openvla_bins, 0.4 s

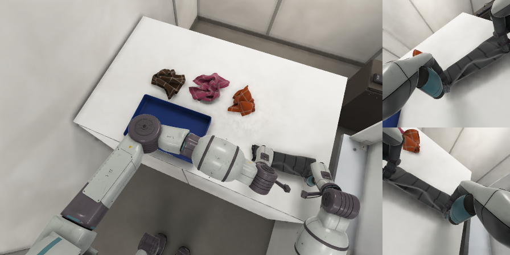R 511 219 956, 3 36 93, 30 -90 33, 0, tips 19 52 151, 25 67 154, 9 55 79. L 312 160 987, 4 36 93, -32 89 -33, 0, tips 20 -48 152, 26 -65 153, 9 -56 79. Base. Camera 1847, -4 -36 -93

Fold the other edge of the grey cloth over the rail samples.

128 133 139 128 128 128 0 128 128 128 128 128 128 128 128 128 128 133 139 128 128 128 0 128 128 128 128 128 128 128 128 128 128 128 128
